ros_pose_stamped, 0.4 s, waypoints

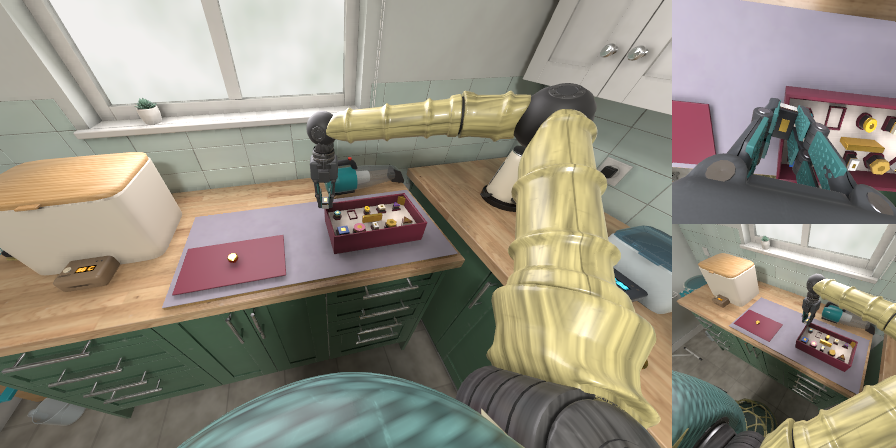R 721 -211 133, 0 1 -100, -32 -95 0, 21. Base. Head -20 42. Camera 129 -30 583, 69 -26 -67, -35 -94 0
pose: {position: {x: 0.7214, y: -0.2105, z: 0.1332}, orientation: {x: -0.987, y: 0.160, z: 0.000, w: 0.003}}
gripper: {position: 0.0214}
base: {forward: 0.0000, left: 0.0000, turn_left: 0.000}
head: {pan: -0.354, tilt: 0.736}

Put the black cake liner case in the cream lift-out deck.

pose: {position: {x: 0.6963, y: -0.3022, z: 0.1329}, orientation: {x: -0.998, y: 0.070, z: 0.000, w: -0.002}}
gripper: {position: 0.0135}
base: {forward: 0.0000, left: 0.0001, turn_left: 0.000}
